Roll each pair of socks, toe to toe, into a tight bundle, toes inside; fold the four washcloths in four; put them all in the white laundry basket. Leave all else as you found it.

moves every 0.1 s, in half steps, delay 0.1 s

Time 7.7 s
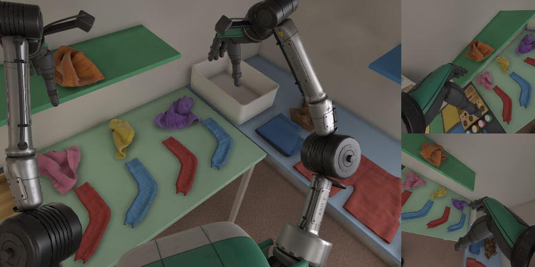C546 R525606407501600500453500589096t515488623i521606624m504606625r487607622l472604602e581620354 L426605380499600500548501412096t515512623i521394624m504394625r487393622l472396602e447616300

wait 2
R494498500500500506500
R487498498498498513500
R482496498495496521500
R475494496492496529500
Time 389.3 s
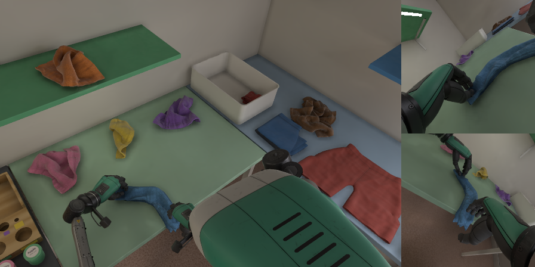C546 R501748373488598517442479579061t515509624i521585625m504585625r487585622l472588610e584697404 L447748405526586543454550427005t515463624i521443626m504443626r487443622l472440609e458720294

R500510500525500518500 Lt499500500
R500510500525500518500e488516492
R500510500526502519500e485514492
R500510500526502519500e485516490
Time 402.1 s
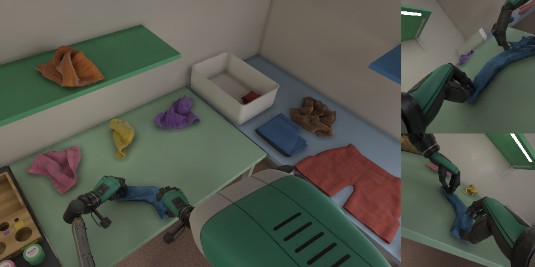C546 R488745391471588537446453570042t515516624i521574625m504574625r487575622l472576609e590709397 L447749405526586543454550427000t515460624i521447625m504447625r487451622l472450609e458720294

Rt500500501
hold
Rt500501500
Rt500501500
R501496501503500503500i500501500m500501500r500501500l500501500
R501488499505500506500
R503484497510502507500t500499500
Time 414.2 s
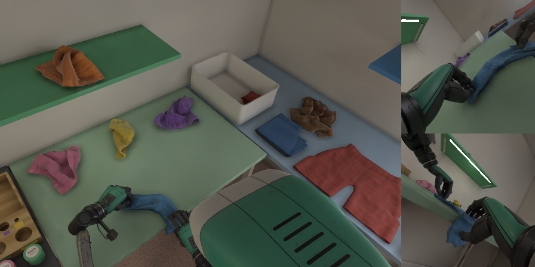C546 R498753375452553570470415544049t515515624i521579625m504579625r487580622l473582609e590723384 L454749395526587543454550427000t515460623i521447625m504447625r487451622l472450609e459726282

hold
hold
hold
hold
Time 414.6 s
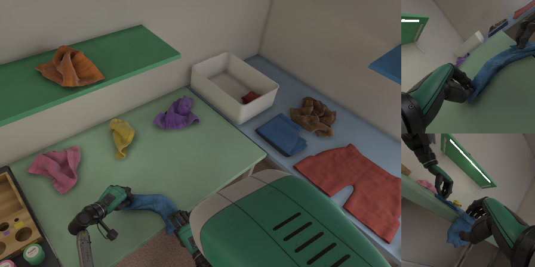C546 R498753375452553570470415544049t515515624i521579625m504579625r487580622l473582609e590723384 L454749395526587543454550427000t515460623i521447625m504447625r487451622l472450609e459726282

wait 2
R500504500497500497500t500498500i500501500m500502500r500501500l500501500
R501508499494502497500i500502500r500502500l500502500
R501510499493502496500t500498500m500502500
R501510499492500494500t500498500i500502500m500502500r500502500l500502500
R499506501493500496500t500497500i500502500m500502500r500502500l500502500 L498500504
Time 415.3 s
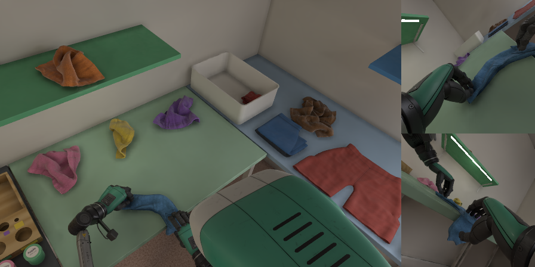C546 R498755375454557568468418547052t515513624i521581625m504581625r487581622l473584609e591723383 L454749395526587543454550427000t515460623i521447625m504447625r487451622l472450609e459726282

R496502504493500496500i500502500m500502500r500502500 L497500508
R494500505493500496500t500497500i500503500m500503500r500503500l500502500 L494500511
R496500507493500496500 L493502510
R496500507493500496500t500497500i500503500m500503500r500503500l501501501 L493500510
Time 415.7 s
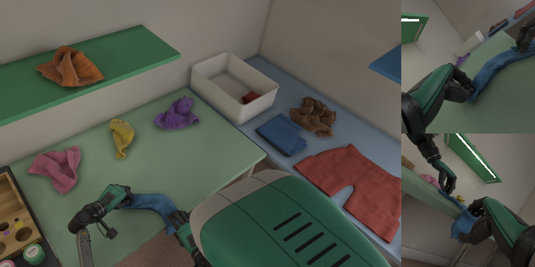C546 R497756376456562565465421551058t515510624i521583625m504583625r487584622l472586609e591723384 L453749396526587543454550427000t515461624i521447625m504447625r487451622l472450609e459725284

R496500507493500496500l500502500 L493500510
R496500507493500496500t500497500i500503500m500503500r500503500l501500500 L493502510
R496498507493500496500i500502500m500502500l500502499 L493500510
R496498507494500497500t500496500i500503500m500503500r500503500l499506498 L494500508
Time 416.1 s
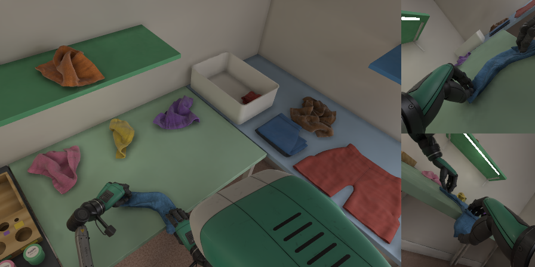C546 R496756377458566562463425555064t515507624i521586625m504587625r487587622l473586610e591722385 L452749398526586543454550427000t515460624i521447625m504447625r487451622l472450609e459724286

R496500507494500497500t500498500l499506498 L495502510
R494500505493500496500t500496500i500503500m500503500r500503500l499507498 L493502510
R494498505493500496500t501498500l499505498 L493500510
R496498507493500496500t501496500i500504500m500503500r500504500l499506498 L493500510
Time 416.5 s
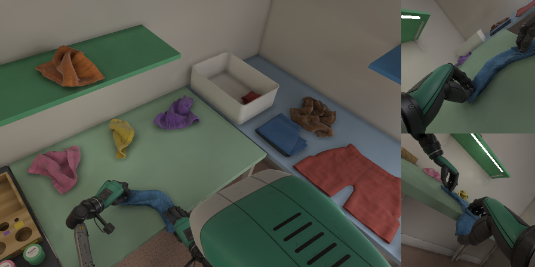C546 R496756378460570559461429558070t514504624i521589625m504590625r487590622l473589609e592721385 L450749400526586543454550427000t516460624i521447625m504447625r487451622l472450609e458723289

R496500507495500494500t500498500i500502500r500502500 L494500511
R496500507495500494500t500496500i500503500m500504500r500503500l500505498 L493500510
R496498507493500496500t500498500m500502500 L493500510
R496498507493500496500t500497500i500504500m500503500r500504500l500503499 L493502510
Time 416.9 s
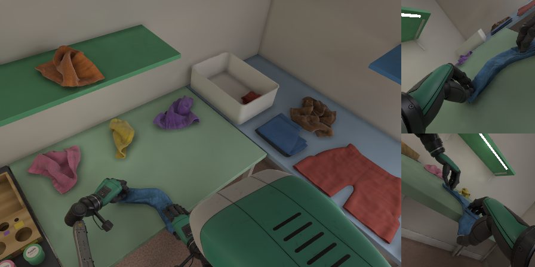C546 R495756380463574556458433562077t515501624i521593625m504593625r487593622l472595607e591720386 L449749402526587543454550427000t515460624i521447625m504447625r487451622l472450609e458721291

R497500506494500497500t500498500 L495500510
R497500503496500498500 L497500506
hold
hold
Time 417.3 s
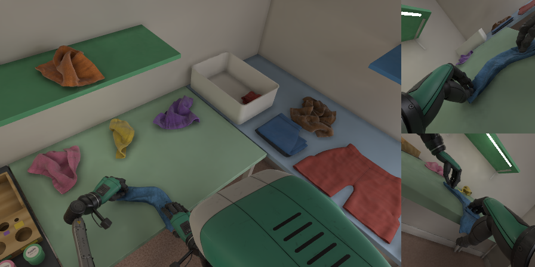C546 R494756381465578552457437564083t515498624i521597625m504596625r487597622l472597606e592720387 L448749404526587543454550427000t515461624i521447625m504447625r487451622l472450609e458720293

hold
hold
R501498499507498504500t500499500m500501500
R504498499514496509500l500501500
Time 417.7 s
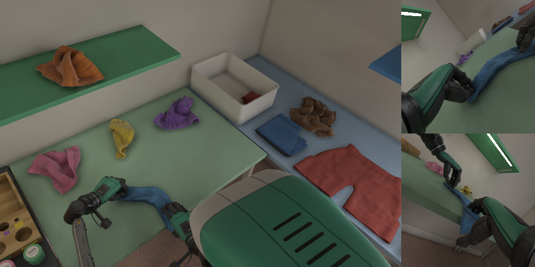C546 R494756380465578552457437564084t515497624i521597625m504596625r487597622l472597606e592720387 L448749404526586543454550427000t515461624i521447625m504447625r487451622l472450609e458720293

R506500497515496510500
R506500497515498510500t500501500i500499500m500499500l500499500e497500500
R503498497518500513500r500499500
R501498499522500515500m501500500r500498500l500499500
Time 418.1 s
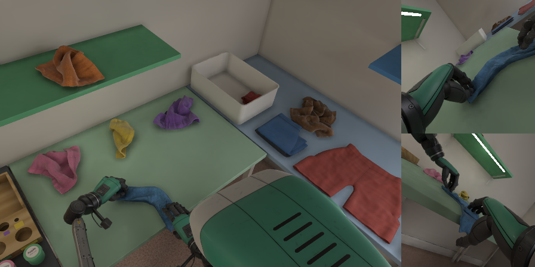C546 R495755380458569559460428556085t515497624i521596625m504597625r487597622l473596606e592720387 L448749404526586543454550427000t515461624i521447625m504447625r487451622l472450609e458720293

R502500496523500516500t500501500i500499500m500499500l499502499
R502500496522500515500t500504500i500497500m500497500l499501500
R502498496515500510500t500505501i500498500m500499500r500495500l499499500
R501496499508500506500t500514501i500493501m500496500r500494500
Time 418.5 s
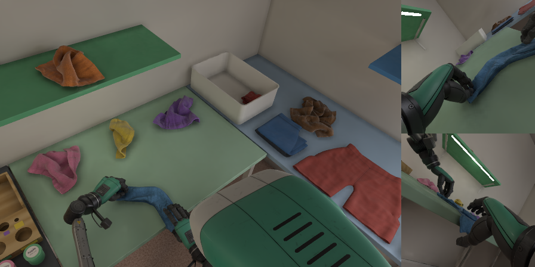C546 R495755380451553569469415543081t515499624i521595625m504595625r487595622l473593608e590722384 L448749404526586543454550427000t515460624i521447625m504447625r487451622l472450609e458720293

R501496499506500503500t500504500i500496500m500496500r500497500
R500496497506500503500t500505500i500497500m500498500r500497500l500499501
R500496497504500504500t501514499i500491500m500495500r500496500l500498501
R501496499504500504500t500502500i500497500l500495501
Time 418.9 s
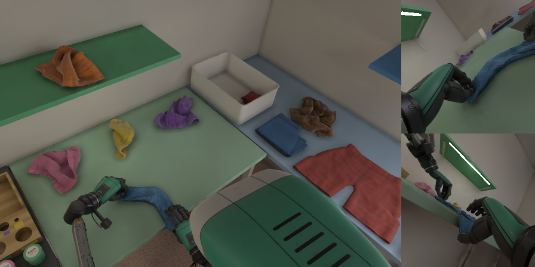C546 R495754379449548572472412539068t515507625i521589626m504591625r487590622l472592608e590723384 L448749404526586543454550427000t515460624i521447625m504447625r487451622l472450609e458720293

R501496499t500499500i500496500m500495500r500496500
R501498499t499497500i500497500m500495500r500495500l500495500
R502498496m500495500
Rt500502500i500496500m500495500r500495500l500496500
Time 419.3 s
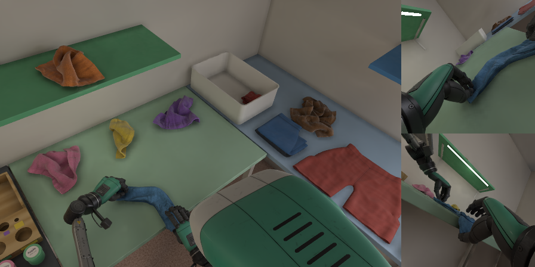C546 R495753379448545573474411537059t515511625i521584626m504586625r487585622l472586609e590723384 L448749404526586543454550427000t515460624i521447625m504447625r487451622l472450609e458720293

R501496499t500503500i500497500m500495500l500497500
R501496499t500506499i500496499m500499499r500494500l500495500
R501496499t500500499m500498500r500498500l500498500
Rt500500499i500499500r500497500l500498500
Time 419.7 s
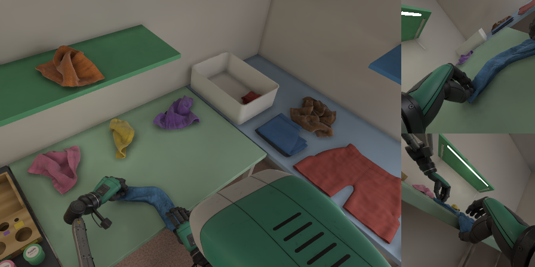C546 R495752379448545573474411537050t515514625i521579626m504580625r487579622l472581609e590723384 L448749404526586543454550427000t515460624i521447625m504447625r487451622l472450609e458720293

R501498499t501511499i500494500m500495500r500495500l500496500
Rt500502500i500499500m500498500r500499500l500499500
Rt500506500i500497500m500498500r500497500l500497500
Rt500496501i500502500r500502500l500502500
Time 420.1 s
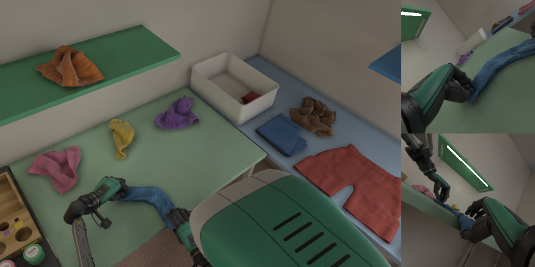C546 R496752378448545573474411537039t515521624i521574625m504577625r487575622l472577609e590723384 L448749404526586543454550427000t515460624i521447625m504447625r487451622l472450609e458720293

hold
Rt500499500i500499500r500498500l500498500
R500500497499500499500t500506499i500497500m500499500r500494500l500494500
Rt500503500i500498500m500498500r500497500l500498500
R502498496499500499500t500503500i500497500m500495500r500498500l500498500
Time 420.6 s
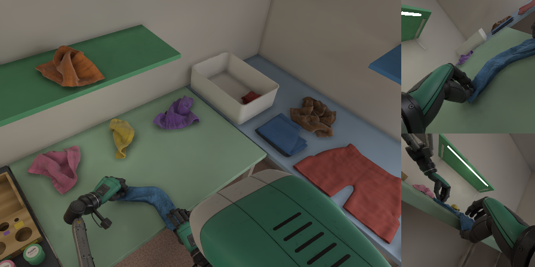C546 R496752378449546572473411538038t515521624i521573625m504576625r487572622l472574609e590723383 L448749404526586543454550427000t515460624i521447625m504447625r487451622l472450609e458720293

R503498497497500497500t500503500i500496500r500497500l500497500
R503498497t500504500i500496500m500495500
R501498499499500499500i500496500m500495500r500495500l500495500
R502498496499500499500t500503500i500496500m500495500
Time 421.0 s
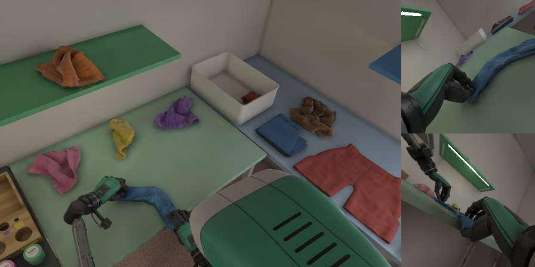C546 R496752377449548572472412539030t515524624i521569625m504570625r487569622l472571609e591723384 L448749404526586543454550427000t515460624i521447625m504447625r487451622l472450609e458720293

Rt500503500i500496500m500495500r500495500l500495500
R501498499497500497500t500504500i500496500m500495500
R501498499496500498500i500496500m500495500r500495500l501495500e497496506
R501498499496500498500t499504500i500495500m500495500l501496500
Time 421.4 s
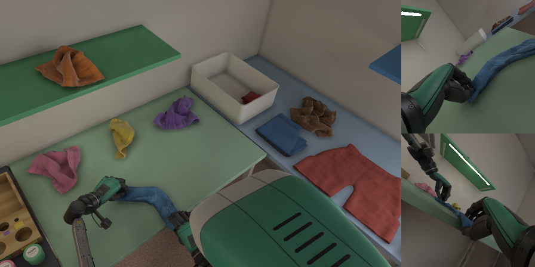C546 R496752377450550571471413540021t516528624i521564625m504564625r487564622l472566609e591723384 L448749404526586543454550427000t515460624i521447625m504447625r487451622l472450609e458720293

R501498499t499504500i500495500m500495500r500495500l500495500
R501496499499500499500t500504500i500495500m500495500l500496500
R501496499497500497500t500504500i500495500m500495500r500494500l500495500
R501496499t500504500i500495500m500495500r500494500l500495500
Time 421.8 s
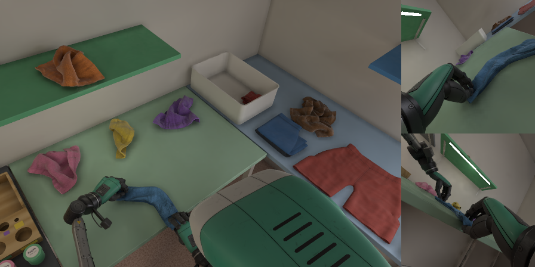C546 R497751376450552570470414542010t515533624i521559625m504558625r487558622l472560609e591722384 L448749404526586543454550427000t515460624i521447625m504447625r487451622l472450609e458720293

R501498499499500499500t500504500i500495500m500495500r500494500l500495500
Rt500504500i500495500m500495500r500494499l500495500
Rt500504500i500494500m500495500r500494499l500495500
Rt500505500i500494499m500495500r500495500l500495500
